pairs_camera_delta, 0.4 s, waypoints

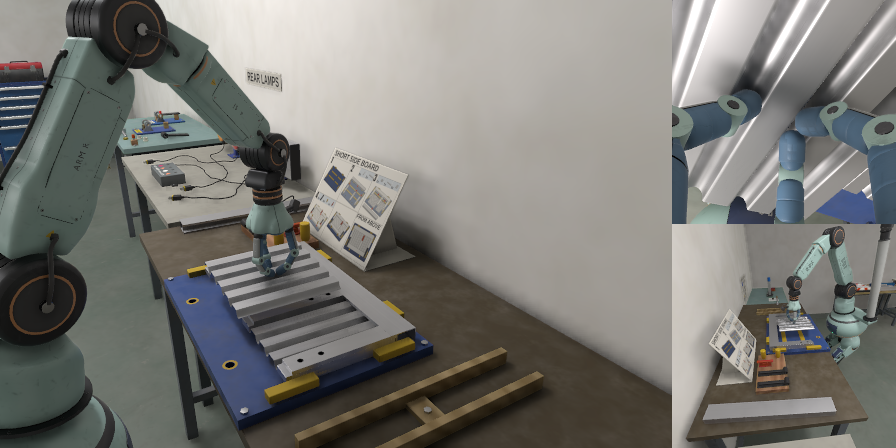R -133 95 1050, 2 94 34, 50 28 -82, 21, tips 0 -25 147, 9 12 142, -9 12 142. Base. Camera 1347, -1 -93 -37

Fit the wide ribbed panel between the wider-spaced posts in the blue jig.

position x=-21 y=-4 z=+48 rotation rx=+0.0 ry=+0.0 rz=+0.1 grip=-15 thumb thumb_x=+0 thumb_y=+15 thumb_z=-7 index index_x=-5 index_y=-10 index_z=-6 middle middle_x=+5 middle_y=-9 middle_z=-4 | base forward=+0 left=+0 turn_left=+0.0
